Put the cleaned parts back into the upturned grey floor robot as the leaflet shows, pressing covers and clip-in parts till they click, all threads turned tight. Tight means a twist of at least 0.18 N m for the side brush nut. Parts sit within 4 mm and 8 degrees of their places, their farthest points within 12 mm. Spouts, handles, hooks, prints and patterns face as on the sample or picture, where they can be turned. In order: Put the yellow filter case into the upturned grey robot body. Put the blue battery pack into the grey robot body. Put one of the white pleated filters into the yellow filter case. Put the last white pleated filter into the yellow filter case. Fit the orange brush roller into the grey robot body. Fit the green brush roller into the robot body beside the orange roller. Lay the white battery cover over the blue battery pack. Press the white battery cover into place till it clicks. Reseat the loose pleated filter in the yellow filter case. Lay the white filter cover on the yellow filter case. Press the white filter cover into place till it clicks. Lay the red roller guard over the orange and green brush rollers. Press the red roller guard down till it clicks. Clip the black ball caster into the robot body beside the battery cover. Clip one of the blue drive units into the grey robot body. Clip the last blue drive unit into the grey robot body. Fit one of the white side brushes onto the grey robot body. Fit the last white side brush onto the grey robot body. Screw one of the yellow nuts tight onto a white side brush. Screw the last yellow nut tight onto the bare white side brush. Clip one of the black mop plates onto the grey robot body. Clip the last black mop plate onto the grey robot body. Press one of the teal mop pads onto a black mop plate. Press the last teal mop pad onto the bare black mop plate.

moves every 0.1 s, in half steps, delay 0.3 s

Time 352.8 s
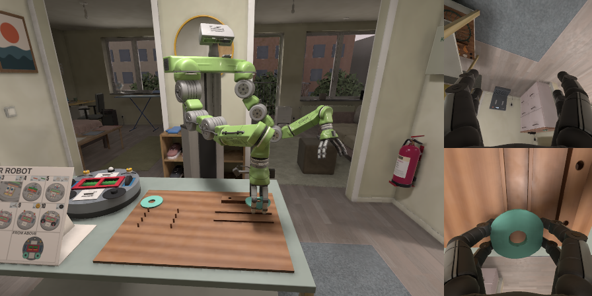C518 R527606418500600500510500599068t519458646i518542647m482542647r482459647e488555481 L656608532511590458597500526126t518574647i518426647m482426647r482574647e583588578

R409486506503526500500
R402498506503528500500
R396502508501526502500
R392506509501524502500
R392506509501524502500
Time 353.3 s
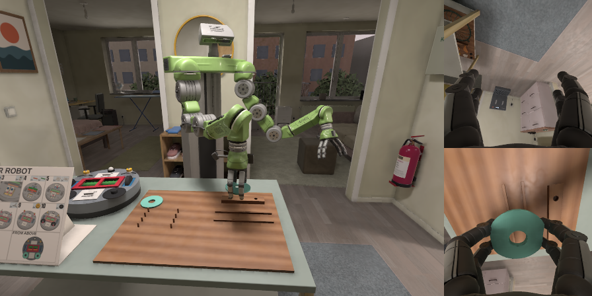C518 R507595420501600499525501597068t519458646i518542647m482542647r482459647e478553486 L656608532511590458597500526126t518574647i518426647m482426647r482574647e583588578

R392504509503524500500
R392506509503522500500
R392506509501522502500
R393506508501524502500
R393506508501524502500
